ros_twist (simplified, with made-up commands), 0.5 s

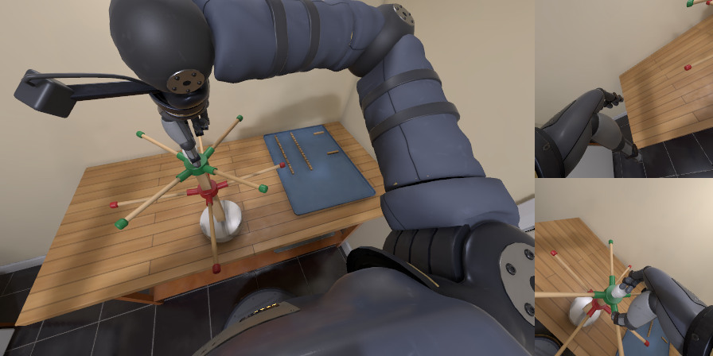R 416 -4 387, 0 1 -100, 99 10 0, 45, tips 15 16 125, 24 77 125, 6 77 125, -10 40 66, -22 39 60. L 380 420 355, 0 0 -100, -100 0 0, 96, tips 15 12 123, 21 -106 124, 4 -106 125, -13 -107 122, -28 -104 102. Base. Camera 118 -32 627, 57 -26 -78, -42 -91 0

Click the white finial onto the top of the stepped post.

right_twist: {linear: {x: -0.001, y: 0.000, z: -0.022}, angular: {x: -0.01, y: 0.00, z: 0.00}}
right_gripper: {position: 0.046}
right_thumb: {thumb_x: 0.000, thumb_y: 0.000, thumb_z: 0.000}
right_index: {index_x: 0.000, index_y: 0.000, index_z: 0.000}
right_middle: {middle_x: 0.002, middle_y: 0.000, middle_z: 0.000}
right_ring: {ring_x: 0.000, ring_y: 0.000, ring_z: 0.000}
right_little: {little_x: 0.000, little_y: 0.000, little_z: 0.000}
left_twist: {linear: {x: 0.000, y: 0.000, z: 0.000}, angular: {x: 0.00, y: 0.00, z: 0.00}}
left_gripper: {position: 0.096}
left_thumb: {thumb_x: 0.000, thumb_y: 0.000, thumb_z: 0.000}
left_index: {index_x: 0.000, index_y: 0.000, index_z: 0.000}
left_middle: {middle_x: 0.000, middle_y: 0.000, middle_z: 0.000}
left_ring: {ring_x: 0.000, ring_y: 0.000, ring_z: 0.000}
left_little: {little_x: 0.000, little_y: 0.000, little_z: 0.000}
cmd_vel: {linear: {x: 0.000, y: 0.000}, angular: {z: 0.000}}
